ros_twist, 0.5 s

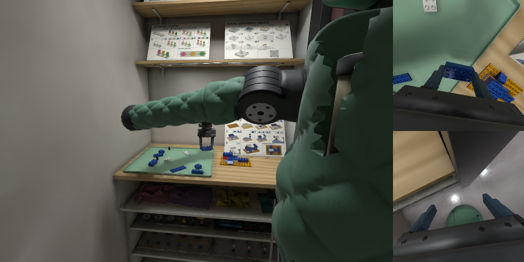R 423 -61 24, 34 0 -94, 0 -100 0, 110. L 663 571 89, 0 0 -100, 53 -85 0, 62. Base. Camera -505 241 472, 92 31 -22, 32 -95 0

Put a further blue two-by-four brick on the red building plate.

right_twist: {linear: {x: 0.000, y: 0.000, z: 0.000}, angular: {x: 0.00, y: 0.00, z: 0.00}}
right_gripper: {position: 0.110}
left_twist: {linear: {x: -0.003, y: -0.209, z: 0.005}, angular: {x: 0.00, y: -0.01, z: -0.62}}
left_gripper: {position: 0.052}
cmd_vel: {linear: {x: 0.000, y: 0.000}, angular: {z: 0.000}}
